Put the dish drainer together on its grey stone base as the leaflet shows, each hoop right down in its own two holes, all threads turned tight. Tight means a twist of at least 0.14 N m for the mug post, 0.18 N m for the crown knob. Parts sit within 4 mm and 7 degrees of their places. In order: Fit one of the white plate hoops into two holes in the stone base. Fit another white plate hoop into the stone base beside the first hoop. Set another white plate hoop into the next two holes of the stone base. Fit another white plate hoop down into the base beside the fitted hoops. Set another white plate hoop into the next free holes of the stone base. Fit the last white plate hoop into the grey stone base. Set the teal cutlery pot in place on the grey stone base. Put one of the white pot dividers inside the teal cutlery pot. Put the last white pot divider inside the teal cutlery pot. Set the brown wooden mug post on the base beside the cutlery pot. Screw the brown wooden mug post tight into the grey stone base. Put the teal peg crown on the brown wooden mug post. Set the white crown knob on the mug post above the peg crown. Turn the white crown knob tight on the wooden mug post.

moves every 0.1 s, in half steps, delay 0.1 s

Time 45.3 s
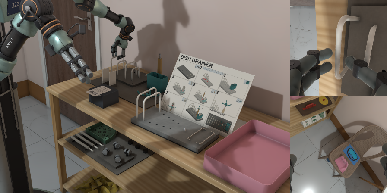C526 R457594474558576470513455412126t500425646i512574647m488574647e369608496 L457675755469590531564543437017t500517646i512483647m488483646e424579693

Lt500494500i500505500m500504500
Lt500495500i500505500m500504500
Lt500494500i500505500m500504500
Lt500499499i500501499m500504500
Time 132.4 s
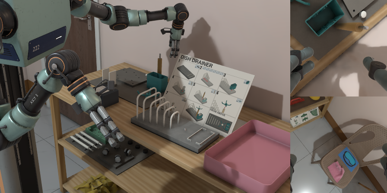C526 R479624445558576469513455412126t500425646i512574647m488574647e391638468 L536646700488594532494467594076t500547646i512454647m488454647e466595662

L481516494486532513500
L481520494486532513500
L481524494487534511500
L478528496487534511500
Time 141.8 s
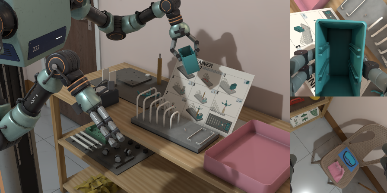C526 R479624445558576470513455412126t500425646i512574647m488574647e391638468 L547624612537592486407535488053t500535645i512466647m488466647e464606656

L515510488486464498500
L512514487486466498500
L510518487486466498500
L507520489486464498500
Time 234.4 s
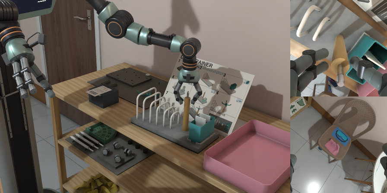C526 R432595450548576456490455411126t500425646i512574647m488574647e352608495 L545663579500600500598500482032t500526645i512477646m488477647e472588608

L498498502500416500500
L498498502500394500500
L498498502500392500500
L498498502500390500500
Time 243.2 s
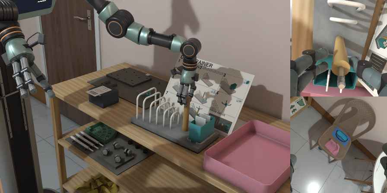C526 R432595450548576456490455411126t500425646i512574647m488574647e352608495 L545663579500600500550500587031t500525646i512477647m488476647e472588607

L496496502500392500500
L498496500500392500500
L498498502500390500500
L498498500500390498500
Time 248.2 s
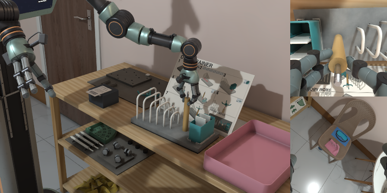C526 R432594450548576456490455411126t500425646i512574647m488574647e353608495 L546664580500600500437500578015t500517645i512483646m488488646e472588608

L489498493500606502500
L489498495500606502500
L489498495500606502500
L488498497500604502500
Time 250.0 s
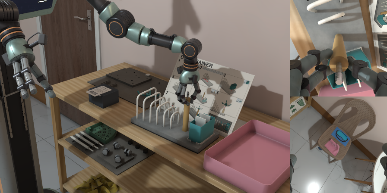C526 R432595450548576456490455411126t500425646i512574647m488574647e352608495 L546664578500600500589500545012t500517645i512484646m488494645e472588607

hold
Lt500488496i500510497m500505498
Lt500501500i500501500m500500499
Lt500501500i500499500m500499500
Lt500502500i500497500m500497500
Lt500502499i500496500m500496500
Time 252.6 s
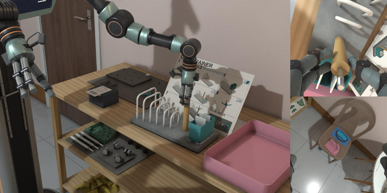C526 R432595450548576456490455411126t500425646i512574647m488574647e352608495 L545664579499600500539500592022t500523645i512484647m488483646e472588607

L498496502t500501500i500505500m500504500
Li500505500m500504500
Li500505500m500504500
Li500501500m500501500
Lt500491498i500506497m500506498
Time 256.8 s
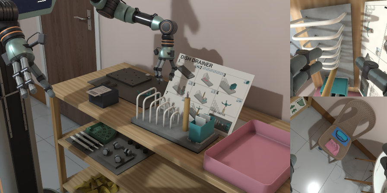C526 R432594450548576456490455411126t500425646i512574647m488574647e353608495 L523657626496596474577520561050t500534645i512467647m488467647e454581671

L455540594512506499500
L457542592512506499500
L459544594514506500500
L461548592516506498500
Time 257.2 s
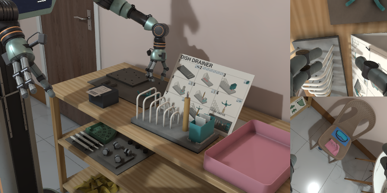C526 R432594450548576456490455411126t500425646i512574647m488574647e353608495 L514666646495598481580515559050t500534645i512467647m488467647e449573680

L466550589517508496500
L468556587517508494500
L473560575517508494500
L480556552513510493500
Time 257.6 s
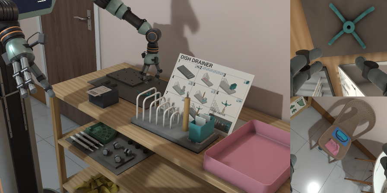C526 R432594450548576456490455411126t500425646i512574647m488574647e353608495 L507678666496600493583507556050t500534645i512467647m488467647e445574682

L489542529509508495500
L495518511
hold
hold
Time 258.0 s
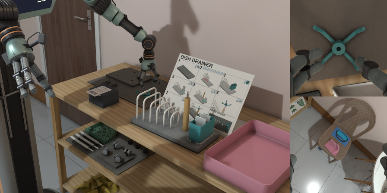C526 R432595450548576456490455411126t500425646i512574647m488574647e353608495 L504687674499600500586501552050t500534645i512467647m488467647e442580678

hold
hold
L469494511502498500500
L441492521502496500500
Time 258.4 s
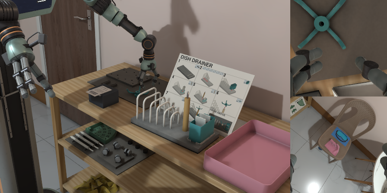C526 R432594450548576456490455411126t500425646i512574647m488574647e353608495 L504687674499600500586501552050t500534645i512467647m488467647e442580678

L431496526500496500500
L437498521498496498500
L460498514498496498500
L485498504
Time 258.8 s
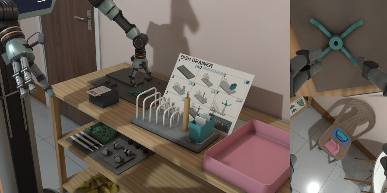C526 R432594450548575456490455411126t500425646i512574647m488574647e353608495 L492686679500600501584500554050t500534645i512467647m488467647e437571686

hold
hold
L498520502
L494542501
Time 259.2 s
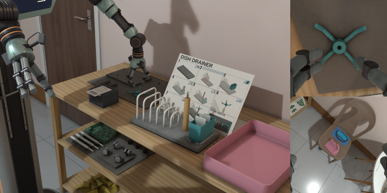C526 R432595450548576456490455411126t500425646i512574647m488574647e353608495 L490687679500600500584500555050t500534645i512467647m488467647e437569687

L494550499
L496544500
L496542500
L498536500502500500500
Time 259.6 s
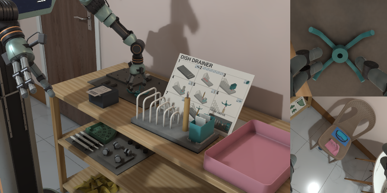C526 R432594450548576456490455411126t500425646i512574647m488574647e353608495 L490696680500600500584500555050t500534645i512467647m488467647e434581680

L498520500
L498504498500500500500
L498498500
Lt500496500i500505500m500504500
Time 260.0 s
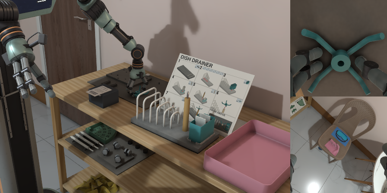C526 R432595450548576456490455411126t500425646i512574647m488574647e353608495 L490702680499600500584501555050t500534645i512467647m488467647e434586676

Lt500495500i500506500m500505500
Lm500505500
Lt500495500i500506500m500505500
Lt500495500i500506500m500505500
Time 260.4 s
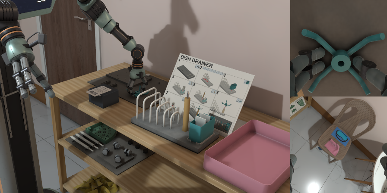C526 R432595450548576456490455411126t500425646i512574647m488574647e353608495 L490702680499600500584501555042t500530645i512472647m488471647e434586675

Lt500495500i500506500m500505500
Lt500495500i500506500m500505500
Lt500498500i500506500m500505500
Li500502499m500502499
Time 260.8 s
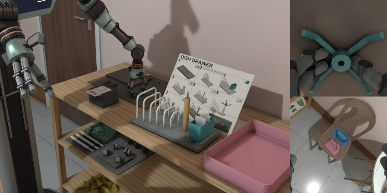C526 R432595450548576456490455411126t500425646i512574647m488574647e353608495 L490702680499600500584501555032t500525646i512477647m488476647e434586675

Lt500494498i500505498m500504498
Lt500490497i500507497m500506498
Lt500491497i500506498m500505498
Lt500492498m500505499
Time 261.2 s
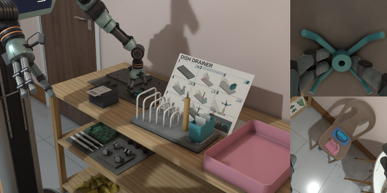C526 R432595450548576456490455411126t500425646i512574647m488574647e353608495 L490702680499600500584500555030t500525645i512478647m488477646e434586675

hold
hold
L496472502
L498444500
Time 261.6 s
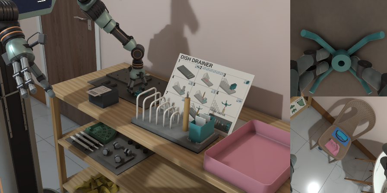C526 R432594450548576456490455411126t500425646i512574647m488574647e353608495 L490702680499600500584500555029t500524645i512478647m488477646e434586675

L504424486494498503500
L512418465487494505500
L524426444485494504500t500491497i500507498m500507498
L537434426484494502500t500490497i500508498m500508498
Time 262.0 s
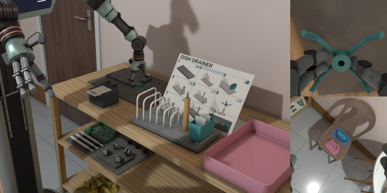C526 R432594450548576456490455411126t500425646i512574647m488574647e353608495 L491688677498600496582504556029t500524645i512478647m488477646e437573685

L544442418484494502500t500489497
L544446418484496500500t500491497i500507498m500507498
L544448418482496498500t500493498i500506499m500505499
L544448416482496498500
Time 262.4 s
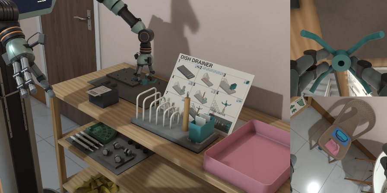C526 R432595450548576456490455411126t500425646i512574647m488574647e353608495 L500675660497599485580511559029t500524645i512478647m488478646e444566686

L546448419484496498500
L545448421486496498500
L545450421488496499500
L546452419490496497500
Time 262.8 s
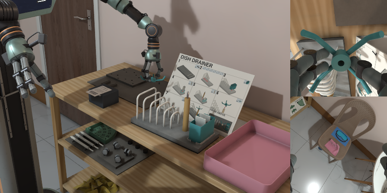C526 R432594450548576456490455411126t500425646i512574647m488574647e353608495 L510664642499596473578517560029t500524645i512478647m488477647e448566684

L550452417490496497500
L550456417494494497500
L552462413500492500500
L552470413504492500500
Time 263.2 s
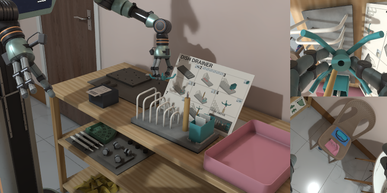C526 R432594450548576456490455411126t500425646i512574647m488574647e353608495 L522655624501595468577520561029t500524645i512478647m488477647e452576676

L553474407510492501500
L549476409516490502500
L545472405520490502500
L539470404522490502500t500491497i500508497m500507498
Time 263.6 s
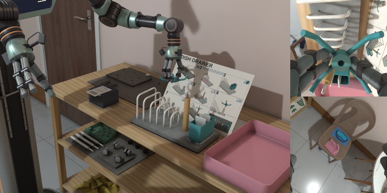C526 R432594450548576456490455411126t500425646i512574647m488574647e353608495 L533649605502597474572517567029t500524645i512478647m488477647e460590653

L535464403524492501500t500490497i500509497m500508498
L533460407524494501500
L529468419524494503500
L523484438520494502500
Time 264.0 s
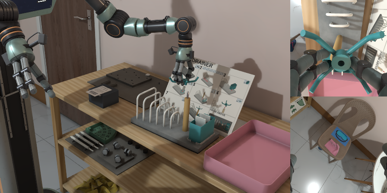C526 R432595450548576456490455411126t500425646i512574647m488574647e353608495 L542643585501600490568507573029t500524645i512479647m488478647e469592623

L512494465512496499500
Lt500491497i500507498m500506498
L498498502t500493498i500506498m500505498
L498498504500500500500
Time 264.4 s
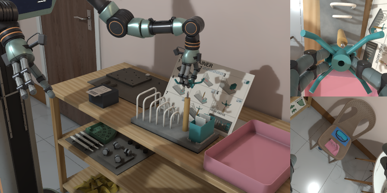C526 R432595449548576456490455411126t500425646i512574647m488574647e352608495 L545641576500600500566500575029t500524645i512479647m488478647e473588610

Lm500505499
hold
hold
hold
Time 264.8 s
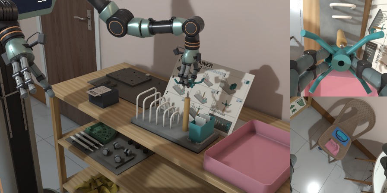C526 R432595450548576456490455411126t500425646i512574647m488574647e352608495 L545641577500600500566500575029t500524645i512478647m488477646e473588609

L495514507500504500500
L492532513498508500500
L495534511
L497522506
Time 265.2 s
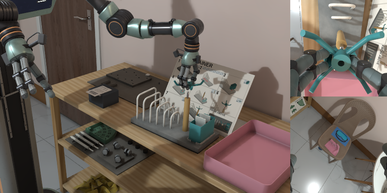C526 R432595450548576456490455411126t500425646i512574647m488574647e352608495 L545644578500600500568500573029t500524645i512478647m488477647e472589610

hold
L496502500
hold
hold
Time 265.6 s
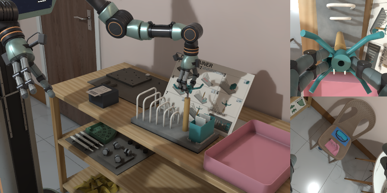C526 R432595450548576456490455411126t500425646i512574647m488574647e352608495 L545648578500600499568501573029t500524645i512478647m488477647e472589611

L498498502
L498502502
L498506500
L498510500500502500500
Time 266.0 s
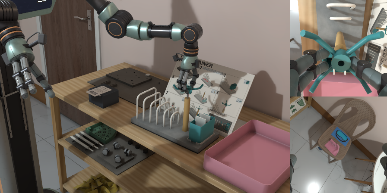C526 R432595450548576456490455411126t500425646i512574647m488574647e352608495 L545648578500600499568501573029t500524645i512478647m488477647e472589611

hold
hold
hold
hold
L498512502
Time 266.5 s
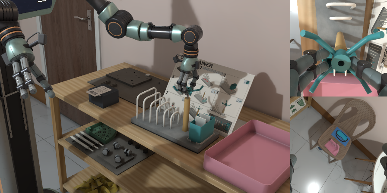C526 R432595450548576456490455411126t500425646i512574647m488574647e352608495 L545650578500600499569501572029t500524645i512478647m488477647e472589610

L498526502
L496528500
L498518500
L498512502
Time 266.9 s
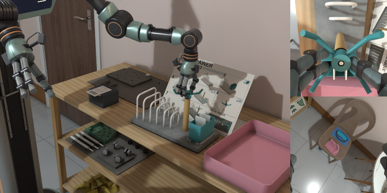C526 R432595450548576456490455411126t500425646i512574647m488574647e352608495 L545654578500600499569501572029t500524645i512478647m488477647e472589609

L498508502
hold
hold
Lt500495499i500504499m500505499
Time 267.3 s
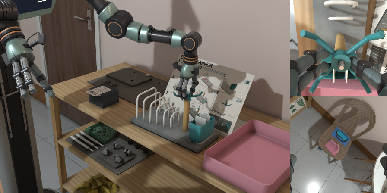C526 R432595450548576456490455411126t500425646i512574647m488574647e352608495 L545656578500600499569501572029t500524645i512478647m488477647e472589609

Lt500498500i500501500m500502500
Lt500501500i500499500m500499500
Lt500502500i500498500m500498500
Lt500503500i500497500m500496500
Lt500504500i500496500m500495500
Lt500505500i500493500m500494500
Lt500503500i500495500m500496500
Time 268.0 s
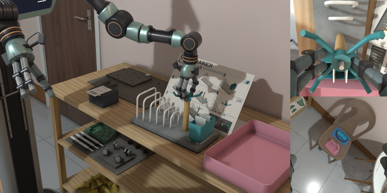C526 R432595450548576456490455411126t500425646i512574647m488574647e352608495 L545657578500600499569501572036t500528646i512475647m488474647e472589609

Lt500502500
hold
L498494502
L498470502
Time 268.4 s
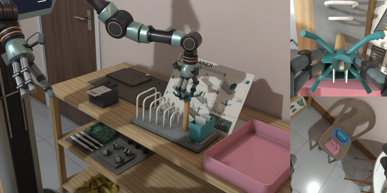C526 R432595450548576456490455411126t500425646i512574647m488574647e352608495 L545656578500600499569501572044t500531646i512470647m488470647e472589609

L498442504498498500500
L500428514492494501500
L503426529486488502500i500501500m500501500
L512436552479480504500t500496499i500503499m500504499
